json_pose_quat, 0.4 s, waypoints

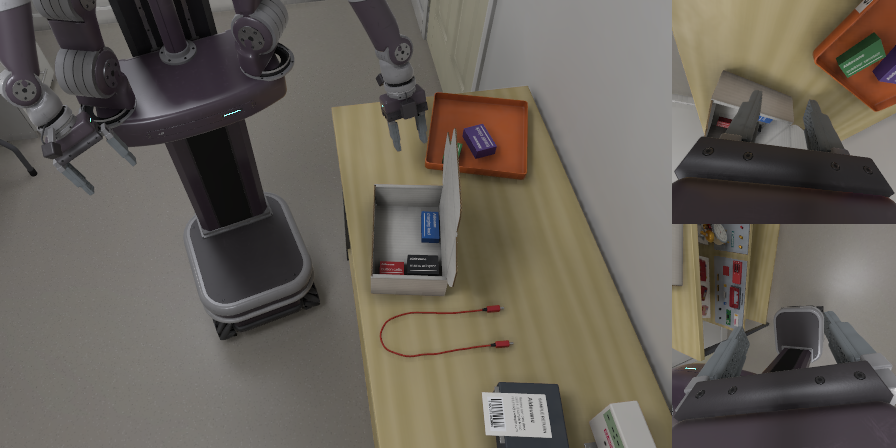R 270 -210 257, 28 32 -91, 12 -95 -30, 94. L 330 440 128, 37 5 -93, 8 99 9, 53. Base. Camera 1128 -5 1115, -54 17 -83, 36 93 -5
{"right": {"position": [0.270, -0.210, 0.257], "rotation": [0.157, -0.976, -0.036, -0.149], "gripper": 0.094}, "left": {"position": [0.330, 0.440, 0.128], "rotation": [0.186, 0.045, 0.981, 0.036], "gripper": 0.053}, "base": [0.000, 0.000, 0.000]}

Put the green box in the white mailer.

{"left": {"position": [0.319, 0.541, 0.108], "rotation": [0.163, 0.268, 0.949, -0.010]}}
